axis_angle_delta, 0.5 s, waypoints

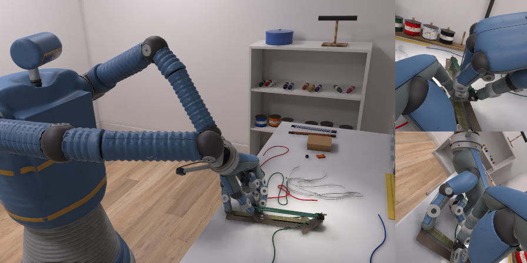R 931 -20 67, 37 7 -93, -9 100 4, 7, tips 24 52 198, 29 98 199, 12 72 101, -19 69 90. L 902 7 27, 22 -70 -68, -97 -23 -7, 51, tips 30 -23 198, 27 -127 200, 11 -72 102, -19 -69 90. Camera 1230 -939 729, -43 82 -39, 90 44 -4

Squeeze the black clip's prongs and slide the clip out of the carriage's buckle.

right position: 1.1 0.2 -0.2; rotation: 0.26 -0.96 0.11 5.9; gripper: 0.7; thumb: 0.0 0.1 0.0; index: 0.0 0.1 0.0; middle: 0.0 0.0 0.0; ring: 0.0 0.0 0.0
left position: -0.2 0.0 -0.6; rotation: 0.75 0.63 0.19 0.4; gripper: 3.6; thumb: -0.2 -1.1 -0.1; index: 0.0 1.0 0.0; middle: 0.0 0.0 0.0; ring: 0.0 0.0 0.0
